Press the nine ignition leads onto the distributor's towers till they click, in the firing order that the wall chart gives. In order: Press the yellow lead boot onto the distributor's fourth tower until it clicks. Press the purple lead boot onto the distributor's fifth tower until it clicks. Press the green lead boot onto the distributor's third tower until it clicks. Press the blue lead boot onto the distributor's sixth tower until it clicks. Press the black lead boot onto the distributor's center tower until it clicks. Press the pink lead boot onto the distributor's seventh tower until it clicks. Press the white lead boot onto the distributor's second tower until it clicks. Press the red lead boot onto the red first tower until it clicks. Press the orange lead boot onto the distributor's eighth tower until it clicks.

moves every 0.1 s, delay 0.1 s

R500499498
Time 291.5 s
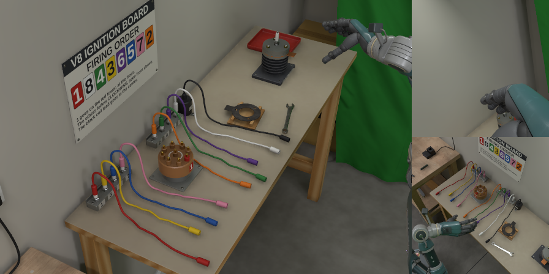C540 R586696578421554530511465593096t515488623i521606624m504606625r487607622l472604602e668737575

B503499498
B511498493
B523495486
B534493479
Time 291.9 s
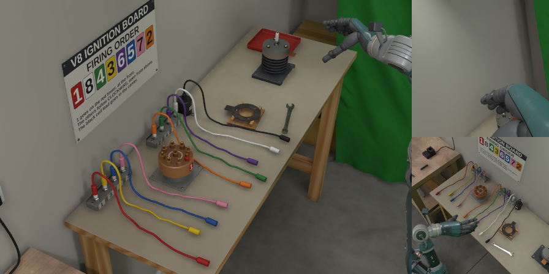C540 R586696580422554531513465593096t515488623i521606624m504606625r487607622l472604602e667737577

B543490473
B550489469
B555487466
R500500499 B558487464
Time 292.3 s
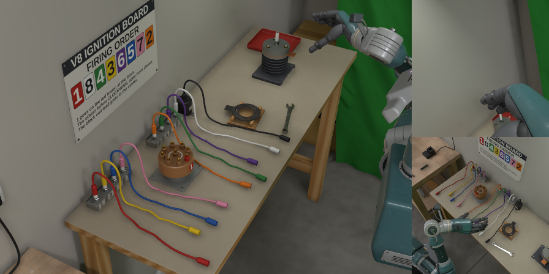C540 R578696595425554538521465591096t515488623i521606624m504606625r487607622l472604602e659737584

B558486464
B555487466
B549488469
B542491473
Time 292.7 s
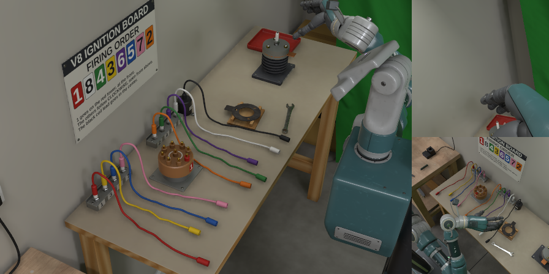C540 R571697613429554545530465589096t515488623i521606624m504606625r487607622l472604602e652737593

B533493478
B523495485
B512497492
hold
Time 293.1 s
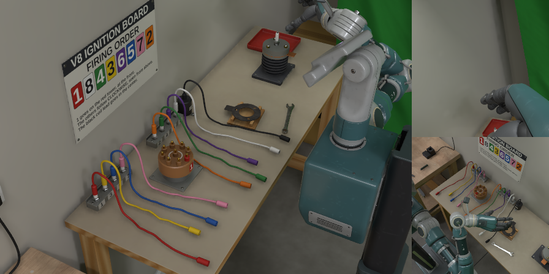C540 R569696621431554548534465587096t515488623i521606624m504606625r487607622l472604602e649737598

hold
hold
hold
hold
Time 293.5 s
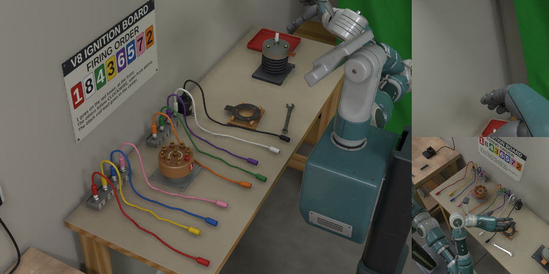C540 R570696620431554548534465587096t515488623i521606624m504606625r487607622l472604602e649737597

hold
hold
hold
hold
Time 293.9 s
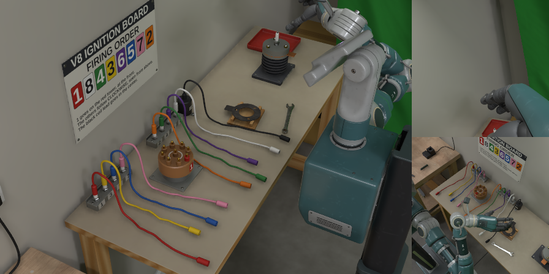C540 R570696621431554548534465587096t515488623i521606624m504606625r487607622l472604602e649737597

Ri499500500m500491500r500498500
Ri497500500m500470494r500475500l501490505
Ri495500500m501448474r501445484l504460505
Ri495500500m502451454r502443458l507439483
Rm502473459r502465448l506451456
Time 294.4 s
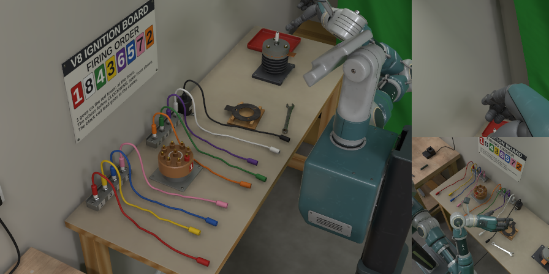C540 R570696621431554548534465587079t515488623i517605624m505560608r488561613l475574609e649737597

Rr501489468l503479457
Rm500499493
Rr501500498l500501492
Rr501500498l500501497
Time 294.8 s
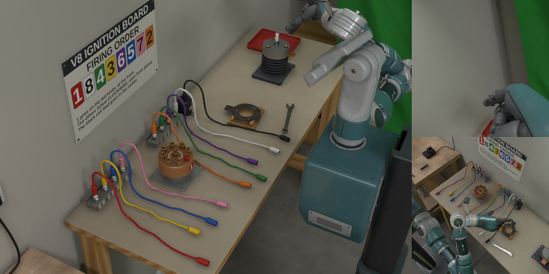C540 R570696621431554548534465587072t515488623i515605624m506544575r490539570l479539563e649737597

Rr500500498l500500498
Rr500500497
R499501499r500500498
R499504501499499498500
R498508503497498497500
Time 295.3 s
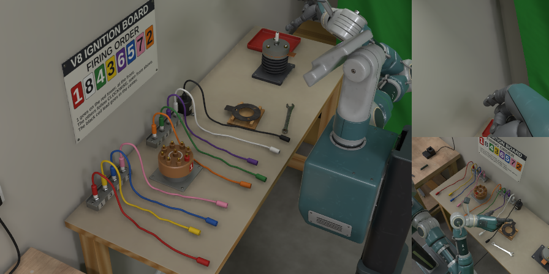C540 R570697621432555548533465588072t515488623i515605624m506544575r490540567l478539560e649738597

R498511504496497496500e499511498
R497514505495497496500e499512498
R496517506494496495500e498514498
R494521506493494493500e500515497
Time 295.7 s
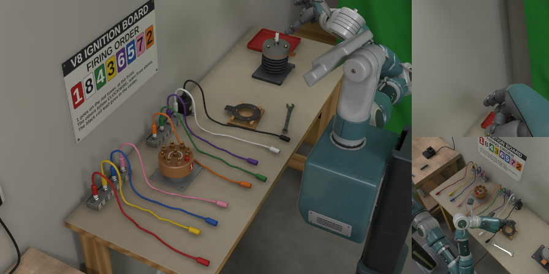C540 R569703623433563540527470591072t515488623i515605624m506544575r490540567l478539560e648741597

R492524506492493493500e499516497
R491528506491492493500e496519497
R489531505491490492500e494521497
R486534504490487492500e492523497
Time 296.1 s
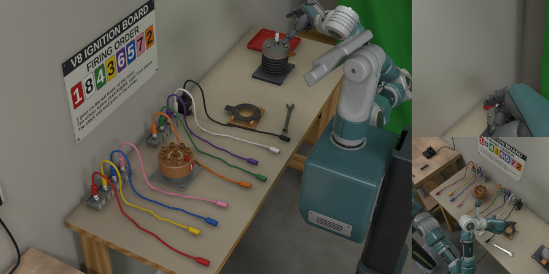C540 R565715626436573524513480597072t515488623i515605624m506544575r490540567l478539560e647748596

R482536501490485493500e489523497
R479537498489484493500e487524498
R475538495489481493500e483524499
R471538491490479495500e481525498
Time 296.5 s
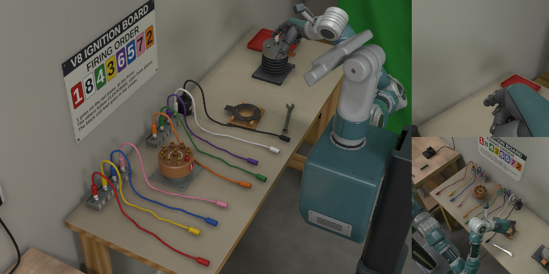C540 R557731625442581497488495599072t515488623i515605624m506544575r490540567l478539560e641757596

R467538486490477496500e479526498
R464536481491475497500e475524499
R460534476491473498500e471524499
R456531471492471500500e467522499
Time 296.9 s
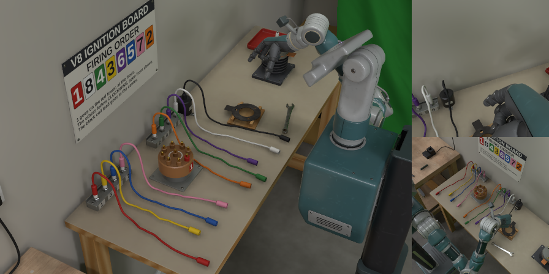C540 R542747616453581466454510588072t515488623i515605624m506544575r490540567l478539560e631766596

R454528465493470501500e464520500
R452524460495469502500e462518500
R452519455496468504500e460514500
R452515451496467505500
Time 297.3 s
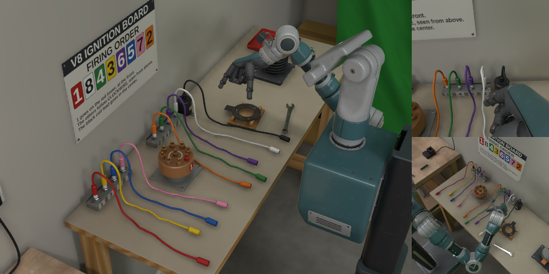C540 R523757600472577442420515559072t515488623i515605624m506544575r490540567l478539560e615773596

R453512447497467506500
R455508443498467507500e455503499
R458504441500468508500e456498499
R462502440501469508500e456494499
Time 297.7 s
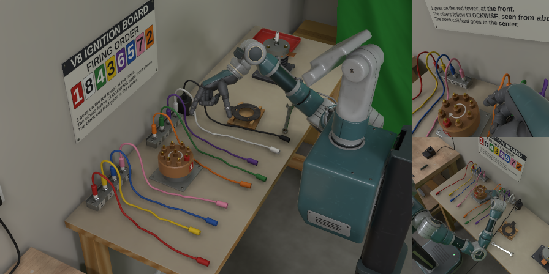C540 R505761577496573432401508515072t515488623i515605624m506544575r490540567l478539560e596774596

R465501440501470508500e455492498
R469500440502471508500e456489497
R473500442502472508500e458485496
R478500444503473508500e460482496
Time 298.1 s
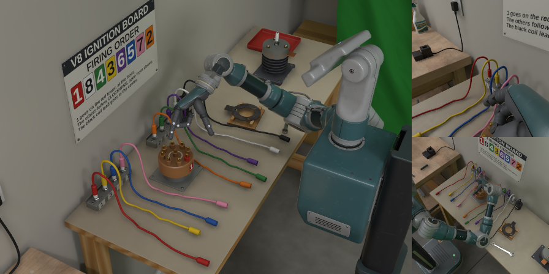C540 R492761553516576437404497472072t515488623i515605624m506544575r490540567l478539560e577769595

R481501447504475507500e462480495
R484502451505477507500e464478495
R487503455505479506500e467477494
R490505460506480506500e471477494
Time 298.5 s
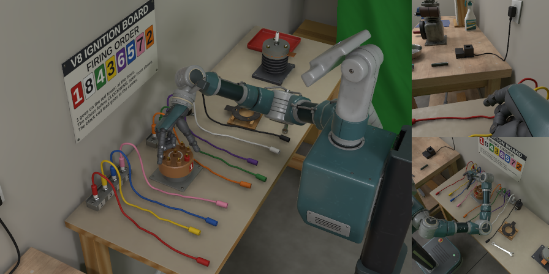C540 R486762534529581449420492441072t515488623i515605624m506544575r490540567l478539560e562760593

R492506465506482505500e472476493
R493507469506484505500e475476493
R494507474506486504500e478478492
R495507478506487504500e480478492
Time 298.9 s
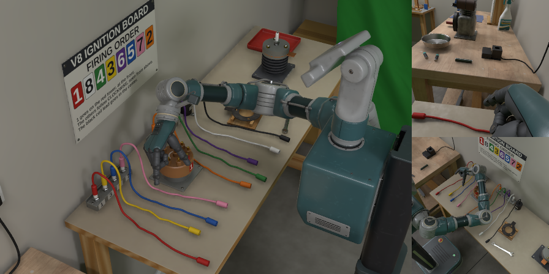C540 R482766522534587464437493423072t515488623i515605624m506544575r490540567l478539560e551750590

R496507482506489503500e483479493
R496506485505491503500e486480494
R496506489505492503500e488482494
R497505491504493503500e489484494
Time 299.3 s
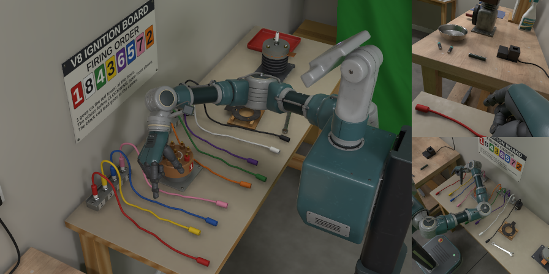C540 R480769516534591476449497414072t515488623i515605624m506544575r490540567l478539560e544742587

R498505493504495502500e492488495
R499503495503496501500e494491496
R499502496502497501500e496494497
R499501498502498501500
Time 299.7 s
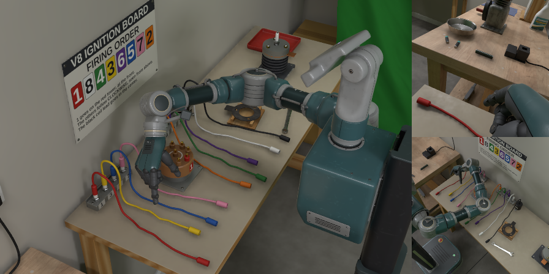C540 R479770515534592482455499411072t515488623i515605624m506544575r490540567l478539560e542737586

hold
hold
R501500498
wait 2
R501500497
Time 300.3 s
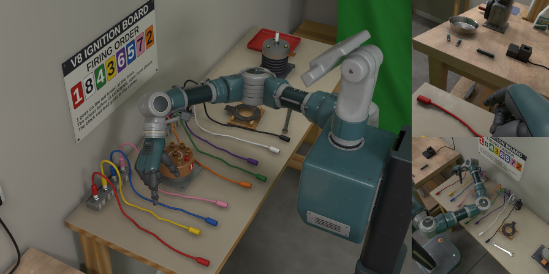C540 R479771515534593484456500410072t515488623i515605624m506544575r490540567l478539560e541737585

hold
R501500497
hold
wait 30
R507508496t500502501i500494502
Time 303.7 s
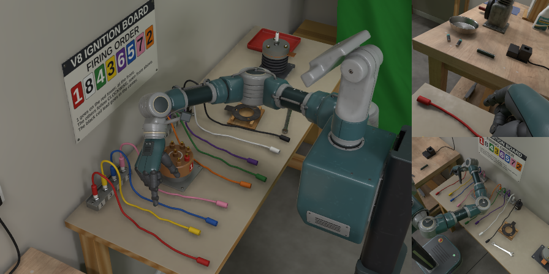C540 R479771514534593484456500410072t515488623i515605624m506544575r490540567l478539560e541737585

R514518493t500507502i500487502
R518529492t500512501i500484498
R519536491t500513500i500489495
R518542491t500509500i500491488e512520505
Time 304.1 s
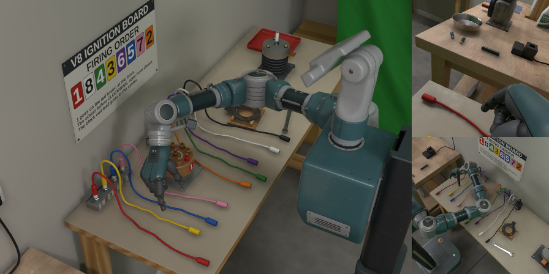C540 R485779512533593484456500410055t515497625i515589624m506544575r490540567l478539560e545743587

R516542492i501489485
R511536494t500502496i501489488
R507529496t500507491i501490495
R504516498t501512483i501494499
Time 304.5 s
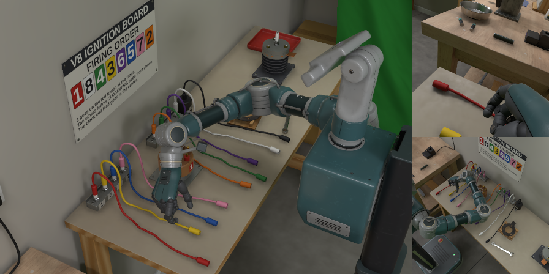C540 R491795509534593483456500410039t515505623i516575608m506544575r490540567l478539560e549751588

Rt501511485i501495500
Rt501509491i501495500
Rt501508497
Rt501507500i500499500
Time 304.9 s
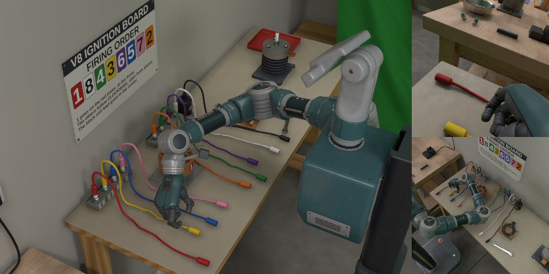C540 R491798509534593484456500410021t517520607i517568608m506544575r490540567l478539560e549751588

R500500499t500506498i501493497m500500498r500501498l500500499
Rt500498500i500499500m501500500r500501499l501500500
R499500500t500501500
Rt500505499i500496499m500499500l500500499
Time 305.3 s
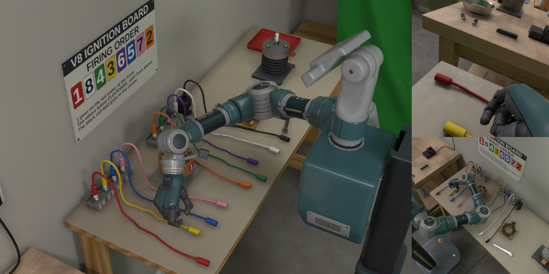C540 R491798509534593484456500410015t517524606i518564607m506544574r490540566l479539559e549751588

Rt501516494i502485492m500500497r500500497l500500498
Rt500501500i500501500m499500500r500500501l500500501
Ri499508503m500500501r500500501l500500501
R503501497m500500502
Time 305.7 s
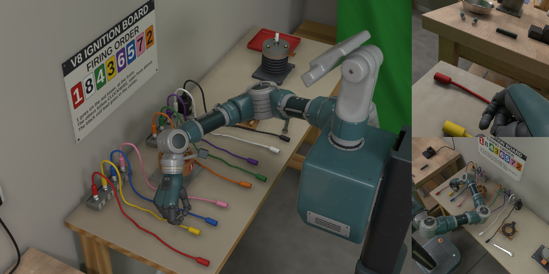C540 R491798510534593484456500410005t517532604i518560605m506543573r490540565l479539559e549751588

R507503495500501500500
R511506494
R513508494500502500500
R513510493500502500500
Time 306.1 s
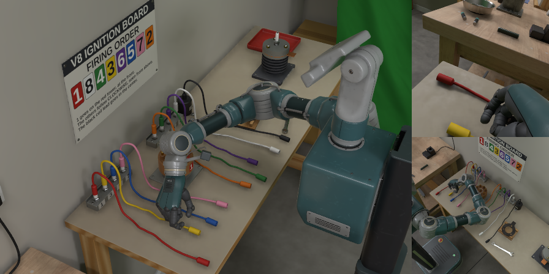C540 R494800508533593483455500411012t517528606i518566608m506543574r490540566l479539559e551753589

R511512493500502500500
R508512495e505504502
R504510497e503503501
R502507499e502503500
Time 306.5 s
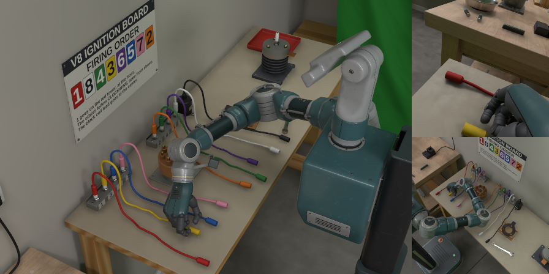C540 R498804506533593482452500412012t517528606i518566608m506543574r490540566l479539559e553755590

R501504499e501502500
hold
hold
hold
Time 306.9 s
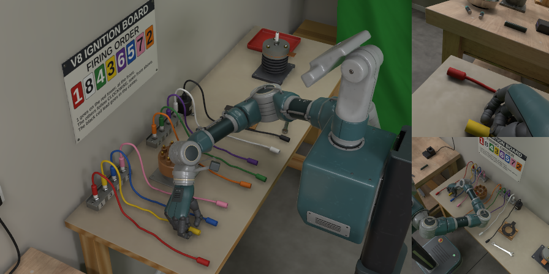C540 R498806506533593482453500412012t517528606i518566608m506543574r490540566l479539559e553755590

R500501498
R500503498
hold
hold
hold
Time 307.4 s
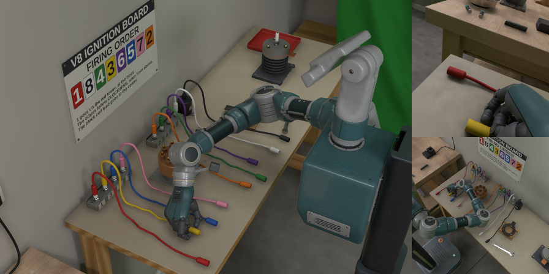C540 R498807506533593482453500412012t517528606i518566608m506543574r490540566l479539559e553756589

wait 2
R501501499
R501503499
hold
R500502499
Rt500500501
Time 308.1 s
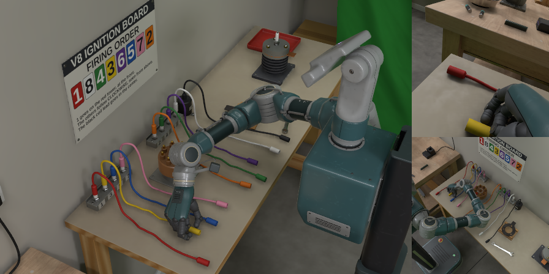C540 R498807506533593482452500412012t518528606i518566608m506543574r490540566l479539559e553756589

hold
Ri499500500
hold
Rt499500501
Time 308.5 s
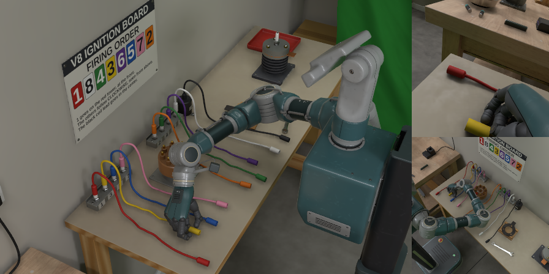C540 R498807506533593482452500412012t518528606i517566607m506543574r490540566l479539559e553756589

Rt499503501i500497501
R501499498t500505500i501495500
R501498497
Rt500503500i501495500
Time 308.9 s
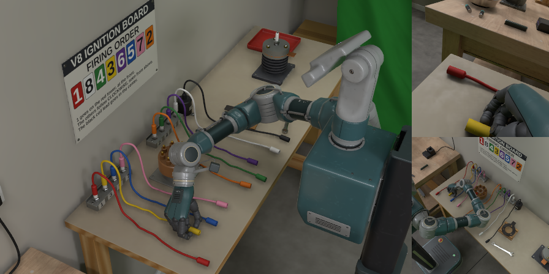C540 R498807506533593482453500412006t518532606i518562608m506543574r490540566l479539559e553756589

Ri500495500
R500499499t500497500i500499500
Rt501504497i501495496m500500498r500500499l500500499
Rt501512493i502489493m500500497r500500497l501500497
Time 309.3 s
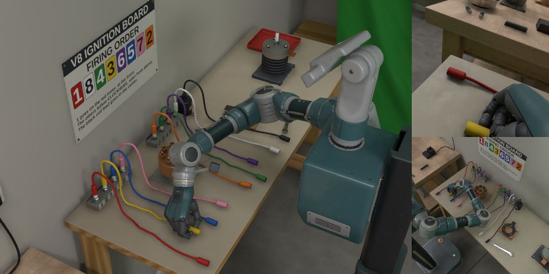C540 R498806506533593482453500412005t518531606i518559607m506543574r490540566l479539559e553756589

Rt502516492i503487492m500500497
Rm500500497r500500497l501501497
Rt501515492i500485492m500500497r500500497
Rt502516492m500500497l500500498
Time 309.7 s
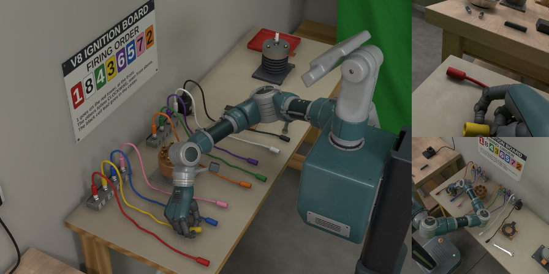C540 R498806506533593482453500412001t516534606i526557606m506543570r490540562l479540556e553756589

Rt504515492m500500497r500500497l500500498
Rt505515491m500500497l500500498
Rm500500497r500501497l500501498
hold
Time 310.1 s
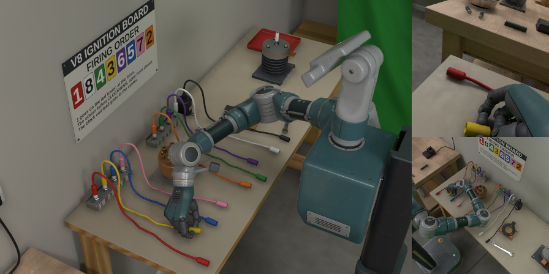C540 R498806506533593482453500412002t517534606i522558607m506544566r491541559l479540553e553756589

Ri500485491m500501498r499501498l500501498
R501498499
R501492500500500501500
R500484502500500504500i503486492m500501499r500501499l500501499
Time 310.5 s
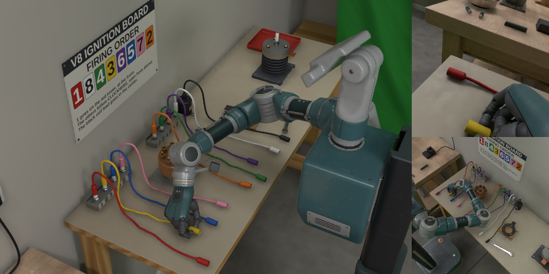C540 R498805506533593482453500412002t519534606i518558607m506544564r490541557l478541551e553755590

R500477507502498510500
R500472513503496515500
R499470520504494521500
R499470525504493524500e525483522
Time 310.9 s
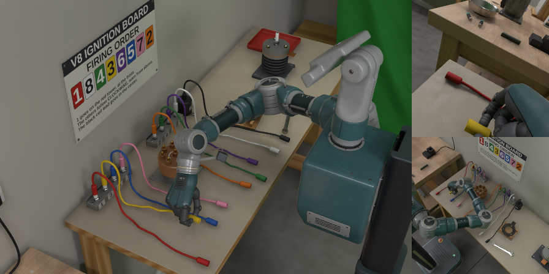C540 R497795512514598487458494410003t519534606i518558607m506545563r490542556l478542551e558750595

R498472528505493526500e529484522
R497475530505493526500e532489520
R497478530505492526500e534493518
R496480531505492526500
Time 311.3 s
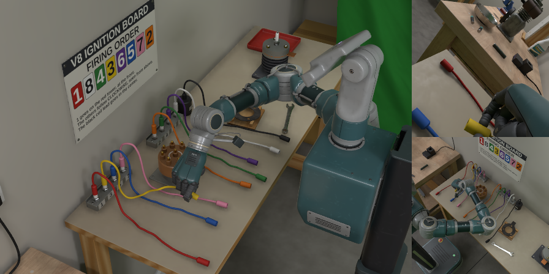C540 R494784525478597493471487405003t519534605i518558607m506545563r490542556l478542550e571745604

R495482532505493526500
R495484533505493526500
R494485533505493526500
R493486532505493526500
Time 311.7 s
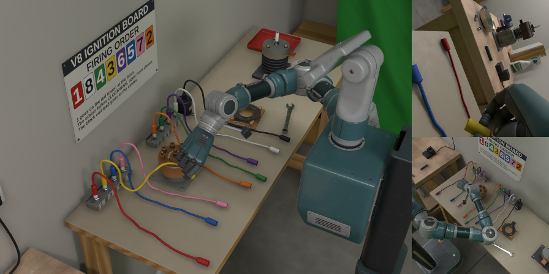C540 R491777539444583495487485402003t519534605i518558607m506545563r490542556l478542550e586745608

R491487532506493526500
R489489533506493526500
R486490533505493526500
R483492531505493526500
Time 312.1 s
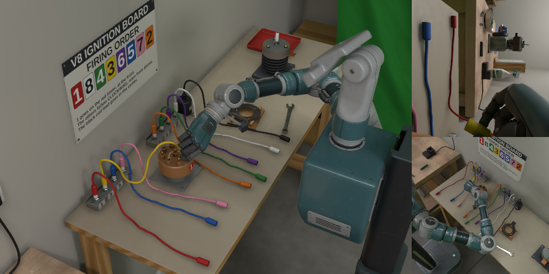C540 R485771553419558494501490400003t519534605i518558607m506545563r490542556l478542550e597749609

R479495526505493523500
R477498520504495519500e494521492
R477500512503497511500
R480501505
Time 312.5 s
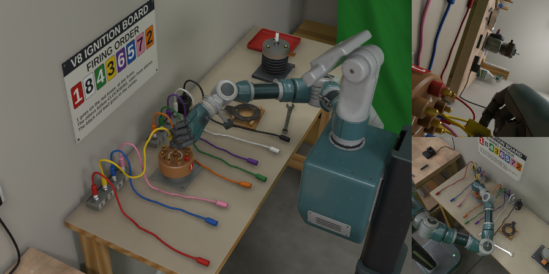C540 R476769562407535490510497401003t519534605i518558607m506545563r490542556l478542550e596757606

R488501500
hold
hold
hold
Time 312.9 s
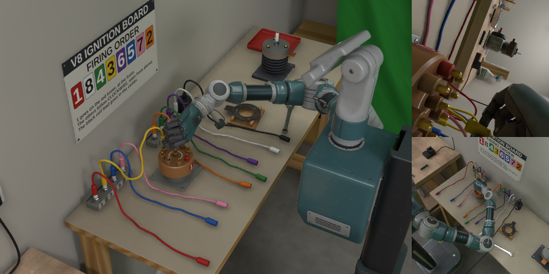C540 R473770563407535489510497401003t519534605i518558607m506545563r490542556l478542550e593758605

hold
R498505497501500504500
R497510496502499507500
R496513496502499509500t500515492i503485491r500501500
